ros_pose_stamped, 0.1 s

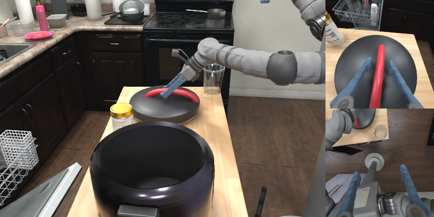R 340 -240 1340, 0 0 -100, -10 -100 0, 124. L 727 -154 990, 66 -18 -73, -26 -97 0, 50. Camera 803 997 1543, -4 -88 -48, -100 7 -3
right_pose: {position: {x: 0.3397, y: -0.2402, z: 1.3400}, orientation: {x: 0.999, y: -0.049, z: 0.000, w: 0.000}}
right_gripper: {position: 0.1240}
left_pose: {position: {x: 0.7272, y: -0.1540, z: 0.9904}, orientation: {x: 0.922, y: -0.122, z: 0.365, w: 0.048}}
left_gripper: {position: 0.0504}

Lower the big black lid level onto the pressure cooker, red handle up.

right_pose: {position: {x: 0.3396, y: -0.2400, z: 1.3398}, orientation: {x: 0.999, y: -0.049, z: 0.000, w: 0.000}}
left_pose: {position: {x: 0.7262, y: -0.1541, z: 0.9904}, orientation: {x: 0.922, y: -0.122, z: 0.365, w: 0.048}}
left_gripper: {position: 0.0104}
